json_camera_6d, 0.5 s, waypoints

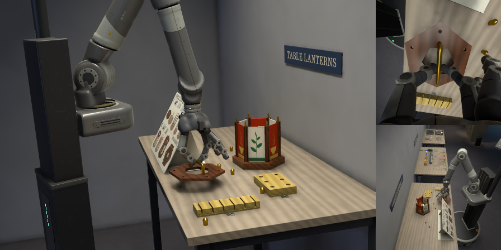R 29 123 1714, 7 97 23, 91 -16 40, 5, tips 0 -14 176, 30 106 171, 0 14 178, -30 106 171. Base. Camera 614, -6 -97 -23
{"arm": {"position": [0.029, 0.123, 1.714], "rotation": [-0.419, -0.181, 0.890, 0.905, -0.157, 0.395], "gripper": 0.005, "thumb": [0.000, -0.014, 0.176], "index": [0.030, 0.106, 0.171], "middle": [0.000, 0.014, 0.178], "ring": [-0.030, 0.106, 0.171]}, "base": [0.000, 0.000, 0.000]}

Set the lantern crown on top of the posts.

{"arm": {"position": [0.050, 0.029, 1.715], "rotation": [-0.411, -0.181, 0.893, 0.909, -0.156, 0.387], "gripper": 0.000, "thumb": [0.000, 0.004, 0.167], "index": [0.030, 0.095, 0.177], "middle": [0.000, -0.015, 0.164], "ring": [-0.030, 0.094, 0.177]}, "base": [0.000, 0.000, 0.000]}
